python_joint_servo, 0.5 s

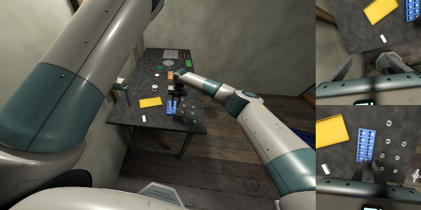R joints 76 5 -85 62 -103 87 -127, 701 20 100, -1 0 -100, 7 -100 0, 30. L joints 126 -19 139 116 67 47 107, 527 360 230, 0 0 -100, 0 -100 0, 128. Torso joints 823. Camera 135 20 698, 66 16 -73, 23 -97 0
right.servo_j([1.334, 0.086, -1.490, 1.082, -1.802, 1.517, -2.220])
right.gripper.move(0.030)
left.servo_j([2.197, -0.326, 2.419, 2.026, 1.175, 0.823, 1.860])
left.gripper.move(0.128)
torso.move(0.823)

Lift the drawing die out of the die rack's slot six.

right.servo_j([1.296, 0.047, -1.512, 1.011, -1.830, 1.463, -2.252])
left.servo_j([2.197, -0.325, 2.419, 2.026, 1.174, 0.824, 1.860])
